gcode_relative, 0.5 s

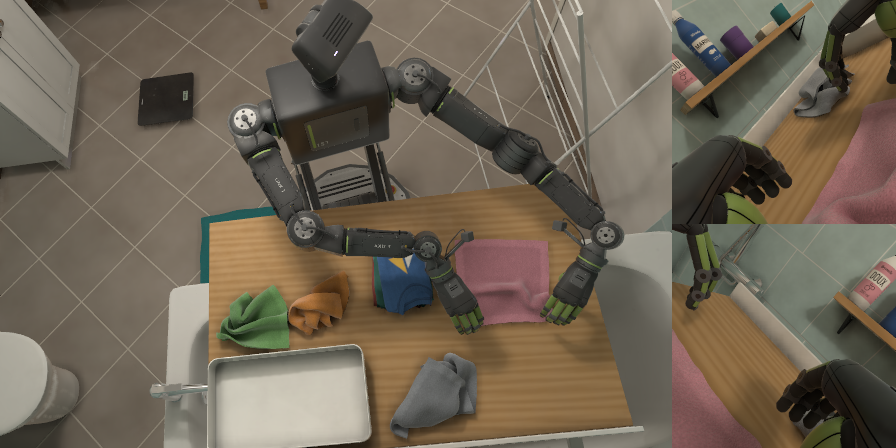R 620 192 903, 37 11 -92, 88 26 39, 50, tips 15 14 124, 21 80 125, 4 79 125, -12 80 122, -28 82 109. L 652 396 904, 24 -29 -93, -60 70 -38, 51, tips 15 -14 124, 21 -80 126, 4 -79 125, -12 -80 122, -27 -82 109. Base. Camera 849 -59 2248, -39 -1 -92, 24 96 -11

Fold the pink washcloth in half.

T1 G91 G1 X-7.6 Y2.5 Z24.1 A-1.0 B3.4 C-0.3 S50.8
T2 G91 G1 X-3.4 Y19.3 Z25.7 A2.6 B2.2 C6.3 S50.6
